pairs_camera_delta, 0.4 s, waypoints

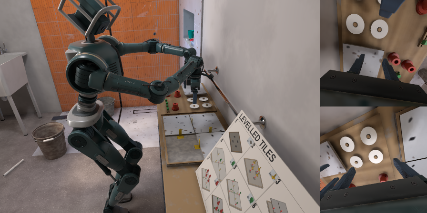R 192 -61 1281, 4 81 59, -4 59 -81, 110. L 190 -130 1431, 6 89 45, -100 6 2, 52. Base. Camera 635, -5 -89 -46

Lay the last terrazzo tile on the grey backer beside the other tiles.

R: position x=+0 y=+0 z=+0 | L: position x=+0 y=+0 z=+0 | base forward=-3 left=+65 turn_left=+0.9
